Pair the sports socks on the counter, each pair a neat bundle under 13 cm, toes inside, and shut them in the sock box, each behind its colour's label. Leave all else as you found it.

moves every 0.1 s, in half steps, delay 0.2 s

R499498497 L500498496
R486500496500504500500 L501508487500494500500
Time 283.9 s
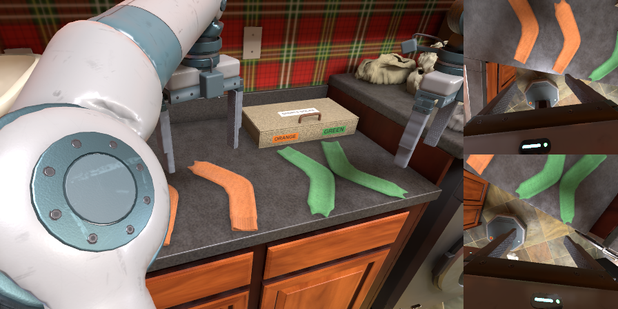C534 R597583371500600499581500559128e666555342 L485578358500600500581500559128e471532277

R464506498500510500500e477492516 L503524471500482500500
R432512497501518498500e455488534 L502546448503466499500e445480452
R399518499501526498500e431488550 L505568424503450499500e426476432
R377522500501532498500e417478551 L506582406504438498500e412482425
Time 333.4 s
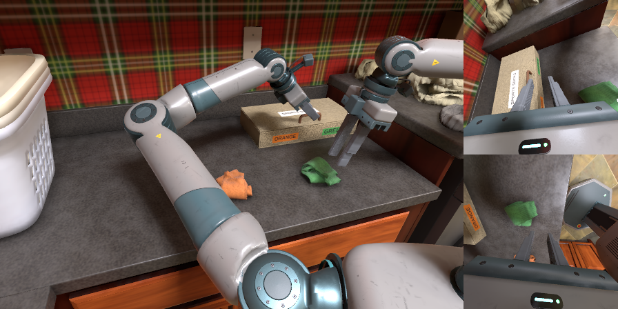C534 R566604394475597499515503401034e665542371 L566600456564567538528526408040e453579390

R449468452464522530500e512492488
R446458457463524532500e510490487
R446450466462528533500e513490486
R443442474461532535500e515490486
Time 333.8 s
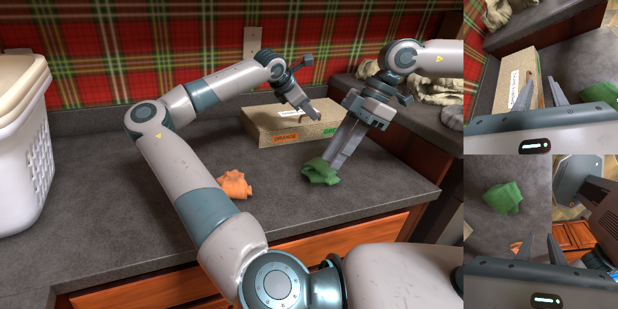C534 R557600384456588483504483402034e666539368 L566600456564567538528526408040e453580390

R446436485460536537500e516490484
R447428499460540537500e515490483
R451422513458544536500e516490481
R453420526458548536500e515490483
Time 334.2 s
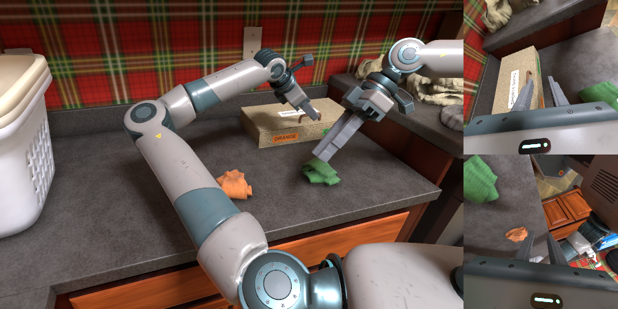C534 R547590381436572474491460409034e669536364 L566600456564567538528526408040e453579390

R460418537457550535500e517490482
R470418547455552534500e519492483
R480418553453552533500e520492482
R489422558451552532500e520494482
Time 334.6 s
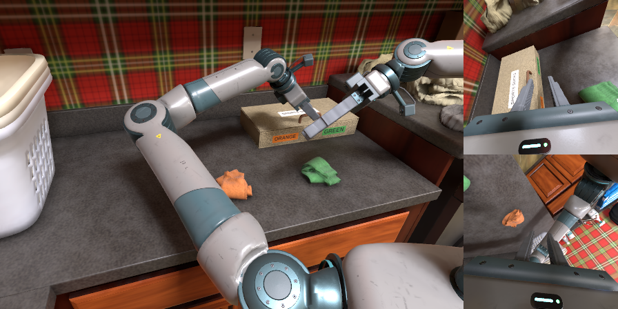C534 R538576386416551480478435427034e671534360 L566599456564567538528526408040e453579390

R497428561450550531500e520494482
R506434561448550530500e522496483
R514442559446548529500e523498484
R520450553445546526500e525500485
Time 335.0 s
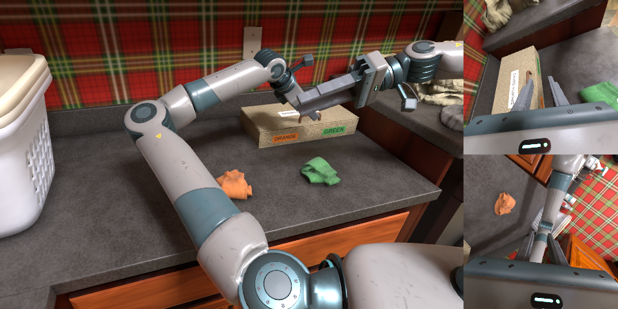C534 R536563396405530495474413458034e674532356 L566600456564567538528526408040e453579390

R525460552442546524500e523500484
R533470551440544523500e523502484
R534482552441544521500e521502487
R538492557443544518500e519504490
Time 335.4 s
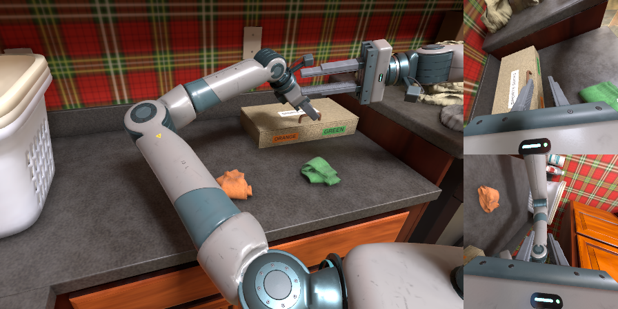C534 R539555406403517515482402496034e678531353 L566600456564567538528526408040e453579390

R539504564446546513500e513504494
R540514574450548506500e506506501
R540524581458550496500e497506510
R539532583466548487500e489510519
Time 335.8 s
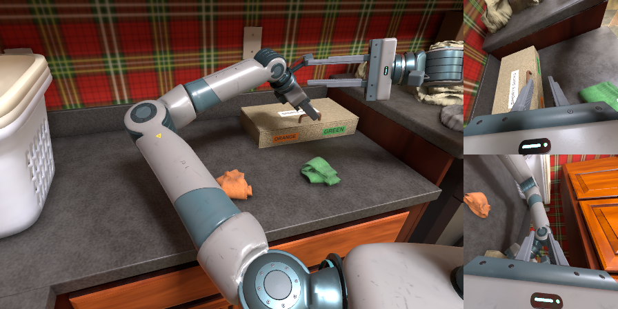C534 R546554417408516535496406533034e681532351 L566600456564567538528526408040e453580390

R536538577474542478500e481512528
R531540567479534472500e474514533
R527538553484526468500e469514537
R523538539486520464500e468518539
